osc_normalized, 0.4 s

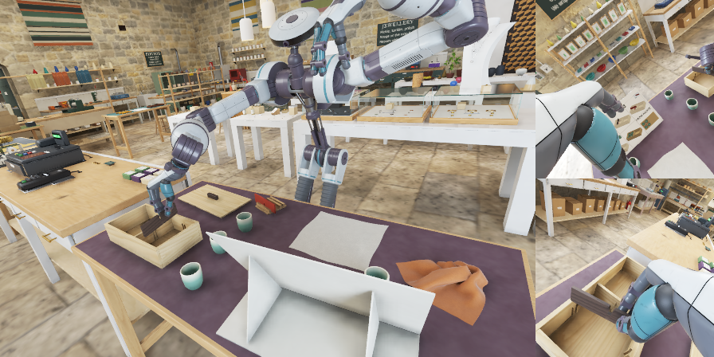R 898 -13 973, 16 6 -99, 38 -92 0, 0, tips 21 45 153, 29 66 154, 6 66 154. L 555 475 1398, 0 0 -100, -100 0 0, 119, tips 21 14 152, 30 -130 154, 6 -130 154. Base. Camera 1232 878 1421, -64 -66 -39, -68 73 -11

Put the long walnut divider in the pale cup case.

[-0.002, 0.012, -0.063, -0.006, -0.018, 0.028, 1.00, 0.000, 0.000, 0.000, 0.000, 0.000, 0.000, 0.000, 0.000, 0.000, 0.000, 0.000, 0.000, 0.000, 0.000, 0.000, -1.00, 0.000, 0.000, 0.000, 0.000, 0.000, 0.000, 0.000, 0.000, 0.000, 0.000, 0.000, 0.000]
